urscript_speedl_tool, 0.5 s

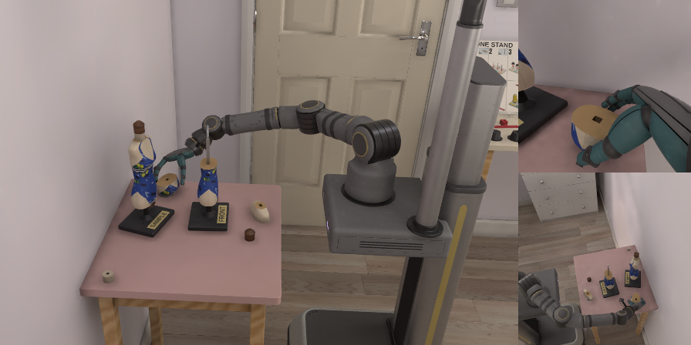R -249 848 1425, -12 71 -70, -99 0 17, 71, tips 12 -2 105, 20 81 105, 5 83 105. Base. Camera 1627, 1 50 87, 100 -3 0

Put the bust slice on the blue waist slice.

speedl(in_tool([-0.002, 0.001, 0.005, 0.00, 0.00, 0.00]), a=5)
rq_move(44)
set_thumb([0.000, 0.006, -0.001])
set_index([0.000, -0.012, 0.000])
set_middle([0.000, -0.009, 0.000])
set_base([0.000, 0.000, 0.000])
